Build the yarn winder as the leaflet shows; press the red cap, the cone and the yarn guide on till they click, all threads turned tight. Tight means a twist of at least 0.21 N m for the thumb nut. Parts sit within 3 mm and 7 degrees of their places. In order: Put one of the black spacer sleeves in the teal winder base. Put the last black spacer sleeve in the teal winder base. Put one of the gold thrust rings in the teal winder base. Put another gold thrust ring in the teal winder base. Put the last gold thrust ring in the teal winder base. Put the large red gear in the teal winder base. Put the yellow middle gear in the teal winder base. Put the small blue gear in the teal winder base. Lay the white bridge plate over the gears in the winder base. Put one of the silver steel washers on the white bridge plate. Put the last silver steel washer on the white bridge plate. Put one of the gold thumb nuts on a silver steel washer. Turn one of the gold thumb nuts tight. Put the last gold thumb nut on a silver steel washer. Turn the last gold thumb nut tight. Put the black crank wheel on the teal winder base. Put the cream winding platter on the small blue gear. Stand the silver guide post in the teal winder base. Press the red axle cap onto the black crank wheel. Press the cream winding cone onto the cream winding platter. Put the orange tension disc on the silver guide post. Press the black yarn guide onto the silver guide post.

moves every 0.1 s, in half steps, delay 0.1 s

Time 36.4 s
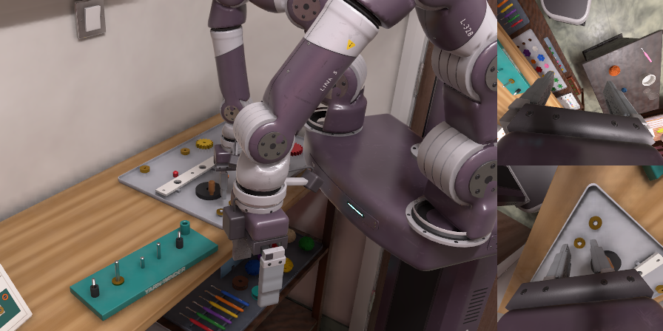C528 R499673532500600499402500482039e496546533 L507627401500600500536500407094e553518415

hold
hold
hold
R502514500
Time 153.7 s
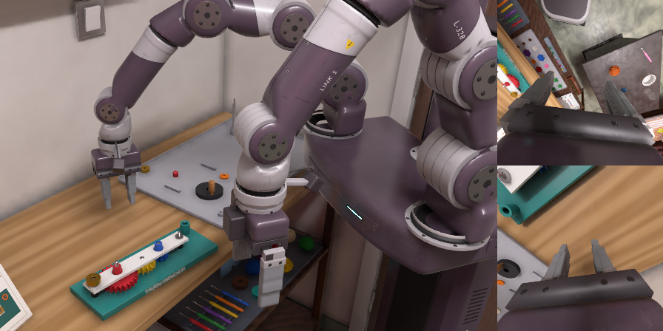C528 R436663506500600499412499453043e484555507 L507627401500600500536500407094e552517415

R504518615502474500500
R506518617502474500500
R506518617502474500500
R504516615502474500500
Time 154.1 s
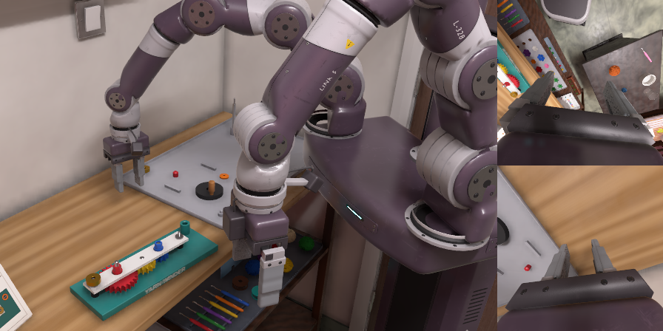C528 R436667528500600499421499439043e483558522 L507627401500600500536500407094e552517415

R504518615502474500500
R504520615502476500500
R505520611502476500500
R505520603502478502500
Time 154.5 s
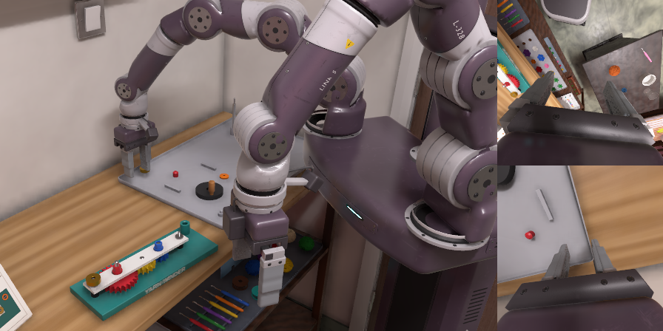C528 R437671556500600499436499423043e483564537 L507627401500600500536500407094e552517415

R503516578502484502500
R505512550504492501500
R503506525
hold
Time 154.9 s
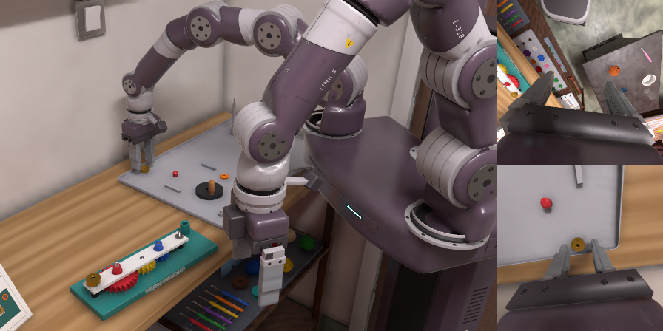C528 R437675571500600499444500417043e484571547 L507627401500600500536500407094e552517415

hold
R502498498500500500500
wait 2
R504510499
R509522498
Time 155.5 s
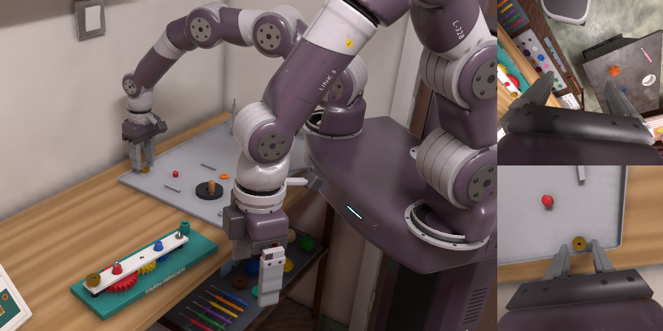C528 R437675571500600500444500417043e484572547 L507627401500600500536500407094e552517415

R507520497
R504512499
hold
hold
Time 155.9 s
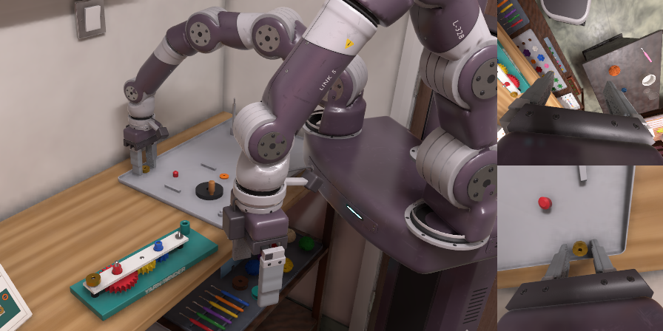C528 R438679571500600500444500417043e483575547 L507627401500600500536500407094e552517415

R502496498500500500472
hold
hold
hold
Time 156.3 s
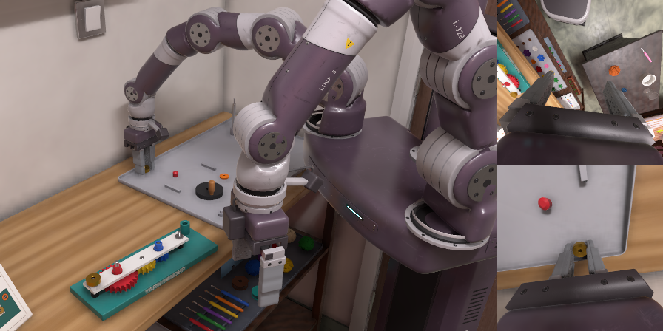C528 R438680571500600500444500417027e483575547 L507627401500600500536500407094e552517415

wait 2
R503480493
R508462481500494502500
R519458455500470500500
R530462430500446500500
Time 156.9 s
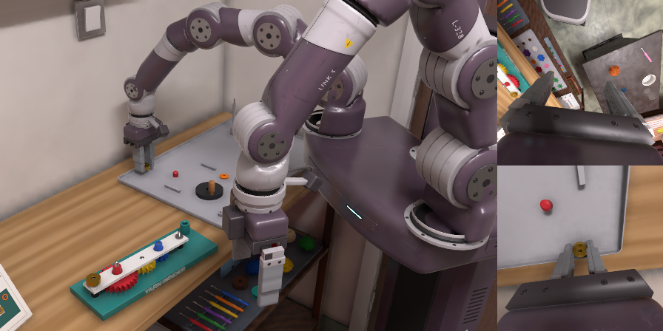C528 R439676569499600500445500416027e484571546 L507627401500600500536500407094e552517415

R534468419500434500500
R535474415500430498500
R535480415498428498500
R535482415498428498500
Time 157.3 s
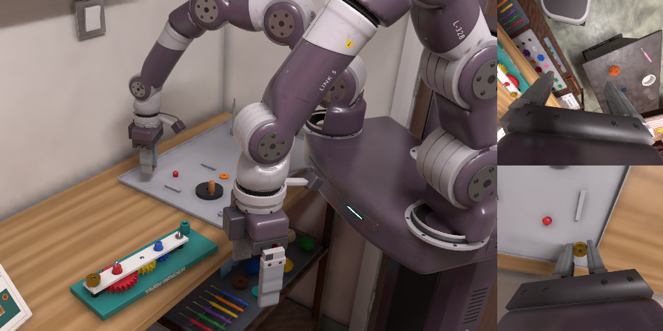C528 R445669553499600501488501401027e487558537 L507627401500600500536500407094e552517415

R535484413498428498500
R535484413500426500500
R535484415500426500500
R535486413498428498500
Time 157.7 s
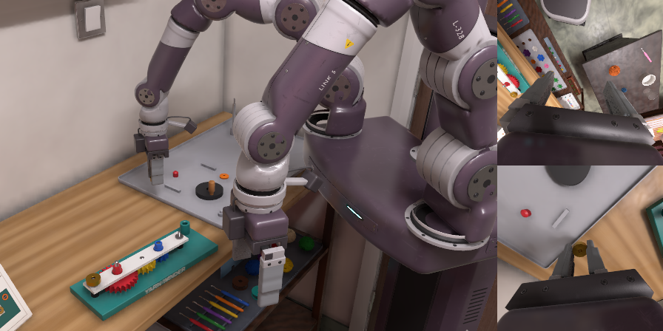C528 R451667537500600501535501406027e489550526 L507627401500600500536500407094e552517415

R535486413498428498500
R535486415498428500500
R535488415498428500500
R535488415498428500500
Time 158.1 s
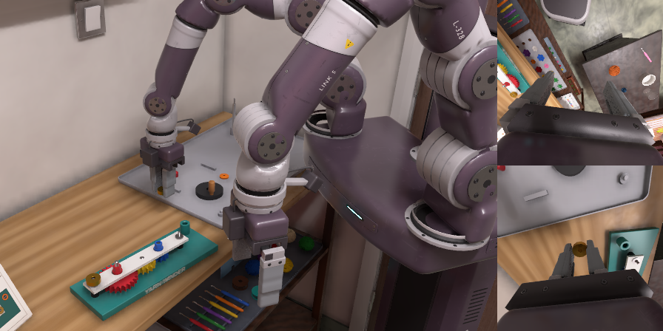C528 R458664518500600501578501438027e493545514 L507627401500600500536500407094e552517415

R533490415498428500500
R533492415500428498500
R534498419500430498500
R531502426498438500500
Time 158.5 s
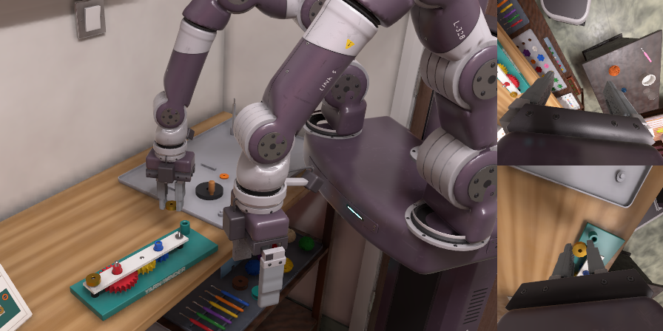C528 R465662500499600501599501487027e497542503 L507627401500600500536500407094e552517415

R523508445498460500500
R515514466498482500500
R507510485498492500500
R503502496
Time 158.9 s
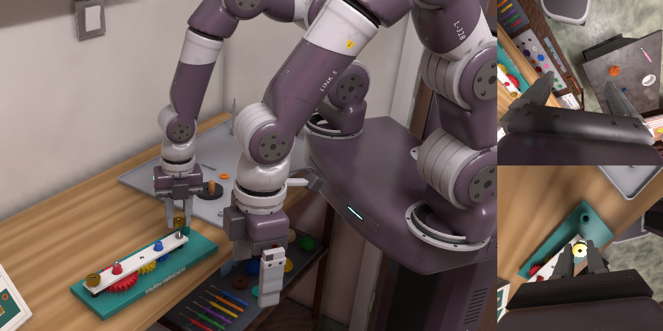C528 R471663486500600501597500524027e499543495 L507627401500600500536500407094e552517415

hold
hold
hold
hold
R500502500
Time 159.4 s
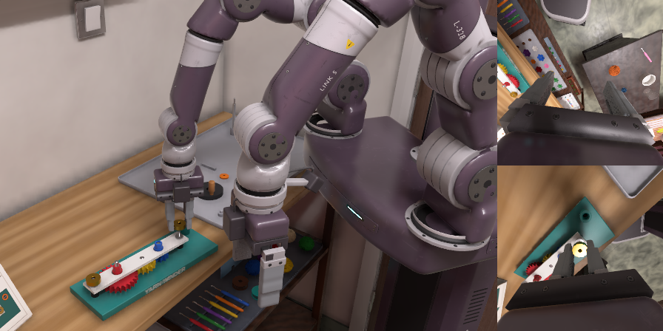C528 R471664485500600500597500526027e498543494 L507627401500600500536500407094e552517415

R500506498
R502508498
R502510500
R502510500
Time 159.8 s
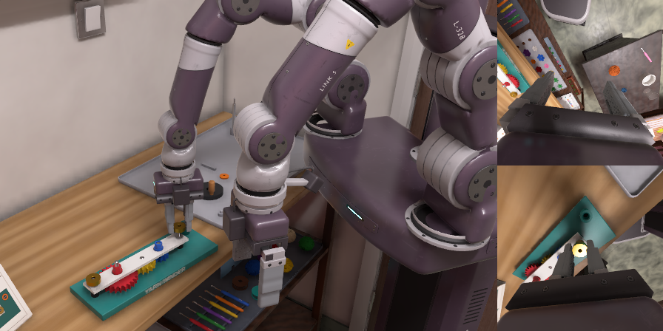C528 R471666485500600500597500526027e498545494 L507627401500600500536500407094e552517415

R502508500
R502508500
R502510500
hold
